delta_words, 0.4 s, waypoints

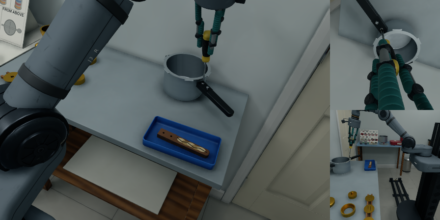R 157 334 625, 14 97 20, -75 23 -62, 32. Base. Camera 592, 7 69 72, 99 -10 0

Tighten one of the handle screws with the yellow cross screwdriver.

R down 2 tipaway 7 cw 52 tipleft 10 close 32 B500500500
